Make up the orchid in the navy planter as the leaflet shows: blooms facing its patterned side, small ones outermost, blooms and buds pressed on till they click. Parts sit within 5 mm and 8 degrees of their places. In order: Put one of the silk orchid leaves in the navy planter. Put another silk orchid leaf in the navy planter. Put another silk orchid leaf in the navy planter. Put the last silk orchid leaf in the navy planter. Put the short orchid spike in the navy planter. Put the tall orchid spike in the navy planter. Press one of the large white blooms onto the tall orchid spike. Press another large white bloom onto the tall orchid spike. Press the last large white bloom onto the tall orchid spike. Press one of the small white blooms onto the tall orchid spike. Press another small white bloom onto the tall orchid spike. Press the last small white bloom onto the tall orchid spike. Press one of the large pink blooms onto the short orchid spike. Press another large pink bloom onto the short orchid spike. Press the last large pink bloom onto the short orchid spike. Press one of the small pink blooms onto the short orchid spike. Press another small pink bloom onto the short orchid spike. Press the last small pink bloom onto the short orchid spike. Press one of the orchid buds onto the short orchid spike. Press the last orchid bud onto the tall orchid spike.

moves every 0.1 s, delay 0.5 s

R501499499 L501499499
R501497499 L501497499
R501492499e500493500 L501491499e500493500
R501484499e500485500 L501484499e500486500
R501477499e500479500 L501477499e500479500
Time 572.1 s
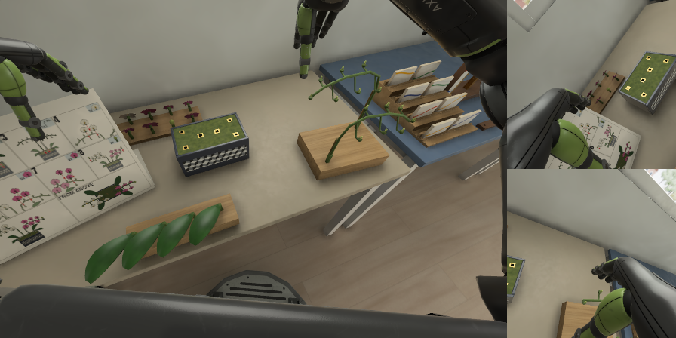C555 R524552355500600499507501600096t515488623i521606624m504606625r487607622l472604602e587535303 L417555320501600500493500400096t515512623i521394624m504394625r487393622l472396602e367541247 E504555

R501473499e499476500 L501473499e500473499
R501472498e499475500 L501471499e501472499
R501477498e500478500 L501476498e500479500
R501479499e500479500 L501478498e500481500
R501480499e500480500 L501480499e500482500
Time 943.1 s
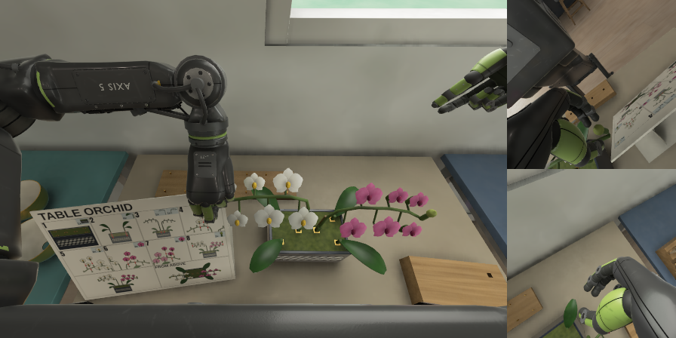C554 R591562332445583498574550544025t515527624i523567625m506567625r490540566l479539560e629537257 L478592297501599514502486599027t515474624i524431625m506432625r490459561l478461555e408541305 E500554

L486474501501499500500l501500501
L472475507503493499500r500500502
L460479514506487498500r500501501
L453483517509481498500r500501501
L452485518511478498500t500507500i500494500m501494500
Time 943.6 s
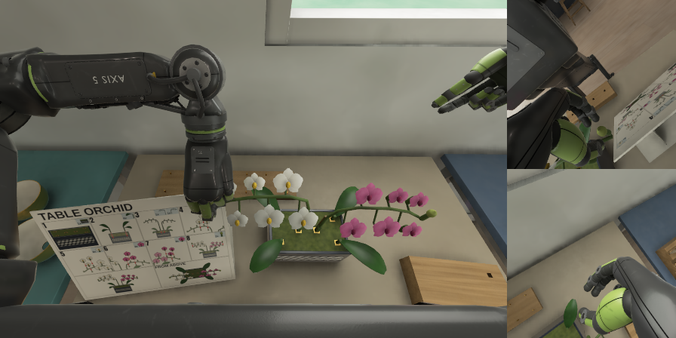C554 R590562332445583498574550544025t515527624i523567625m506567625r490540566l479539560e629537257 L478588297501599514502486599027t515474624i524432625m506432625r490459563l478461559e408539305 E500554

L452486518512477499500t500519500i500482500m501482500
L453488518512477500500t500526500i500474500m500475500
L454489518512476501500m500480500
L454489519512476502500e478502465
L454489519512477503500e483501469
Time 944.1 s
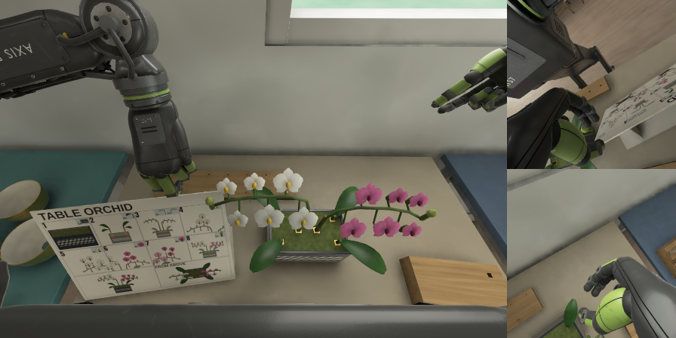C554 R590562332445583498574550544025t515527624i523567625m506567625r490540566l479539560e629537257 L460576304500597525480476595027t515474624i524432625m506432625r490460566l479461560e392535293 E500554

L454489519511477504500
L454489519511476505500
L454490520511476506500
L455491520510477507500
L455491520509478508500
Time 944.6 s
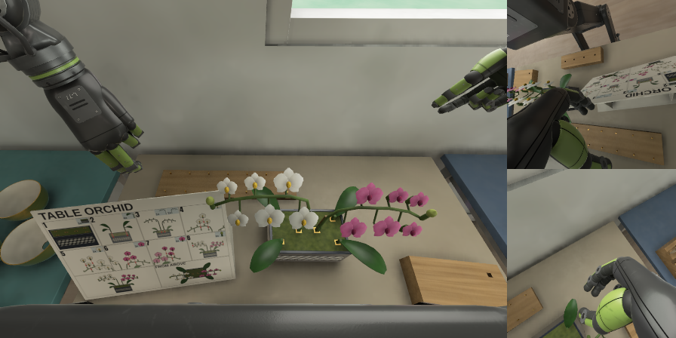C554 R591562332445583498574550544025t515527624i523567625m506567625r490540566l479539560e629537257 L434570315485589542443457570079t515500624i524406626m506406625r490460566l479461560e376536272 E500554

L455492520507482507500
L456493519505487505500
L465495514503494503500
L477496509
L490498504
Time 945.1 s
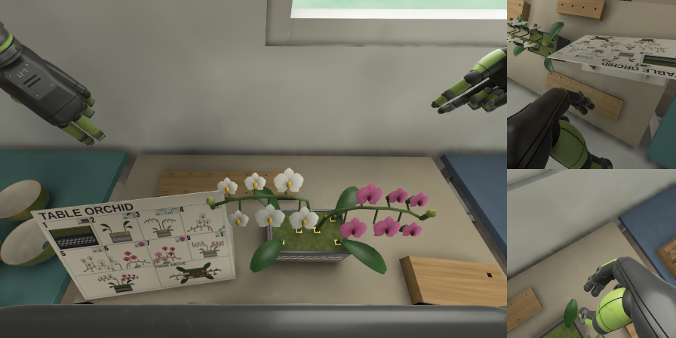C554 R591562332445583498575550544025t515527624i523567625m506567625r490540566l479539560e629537257 L408565326457578545426441531080t515501624i524406625m506406625r490460566l479461560e371539262 E500554

hold
L501499499
hold
hold
hold
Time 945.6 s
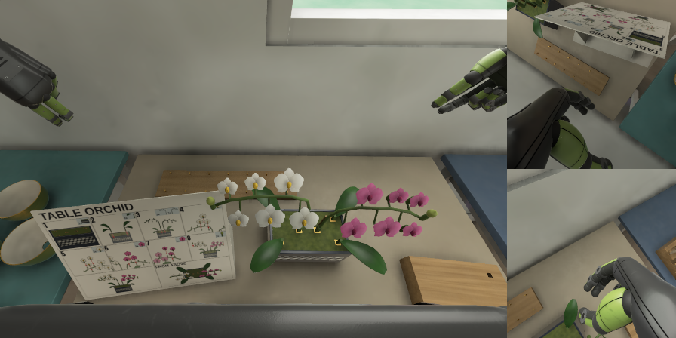C554 R591562332445583498575550544025t515527624i523567625m506567625r490540566l479539560e629537257 L390562334445572542426435516080t515501624i524406625m506406625r490460566l479461560e370539260 E500554

hold
hold
hold
hold
hold
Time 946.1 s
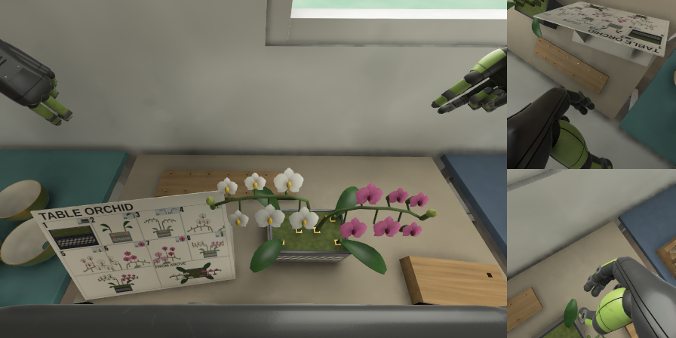C554 R591562332445583498575550544025t515527624i523567625m506567625r490540566l479539560e629537257 L390562334445572542426434516080t515501624i524406625m506406625r490460566l479461560e370539260 E500554

hold
hold
hold
hold
